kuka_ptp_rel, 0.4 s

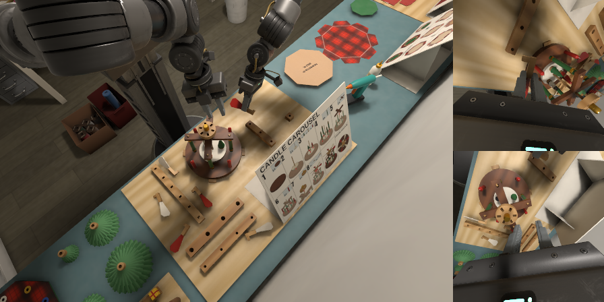R joints 116 0 -113 129 -64 -6 86, 408 -46 302, 25 2 -97, 75 63 21, 30. L joints 84 33 -118 121 -38 -18 -4, 400 110 144, 4 -43 -90, 16 -89 43, 11. Torso joints 824. Base. Camera 712 -303 877, -31 28 -91, 77 63 -7

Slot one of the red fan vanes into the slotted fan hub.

R: PTP_REL {A1 -3.06, A2 10.43, A3 1.92, A4 0.12, A5 6.32, A6 -10.11, A7 -17.29}
L: PTP_REL {A1 5.56, A2 1.52, A3 4.09, A4 -8.17, A5 1.01, A6 20.87, A7 -15.00}
L: GRIP(0.0)
